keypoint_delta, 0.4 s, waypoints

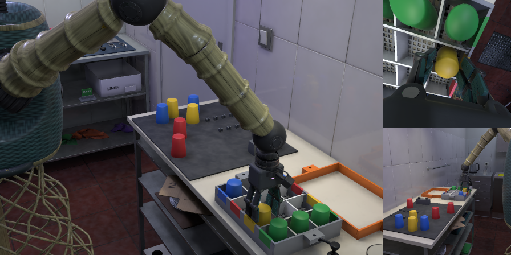R 206 766 1060, 0 100 0, -89 0 -46, 56. Base. Camera 841, 0 44 90, 100 -1 0

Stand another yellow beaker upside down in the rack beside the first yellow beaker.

R496460515500500500500500500 B500500500
